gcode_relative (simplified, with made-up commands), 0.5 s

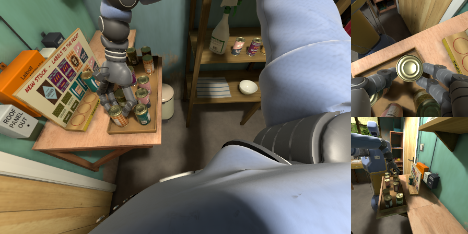R 487 36 87, -27 35 -90, 79 61 0, 40, tips 0 -34 176, 15 34 178, -15 24 178. Base. Camera 119 -34 500, 49 -23 -84, -42 -91 0

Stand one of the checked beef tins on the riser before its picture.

G91 G1 X33.0 Y14.6 Z44.7 A0.8 B0.2 C-5.2 S25.4
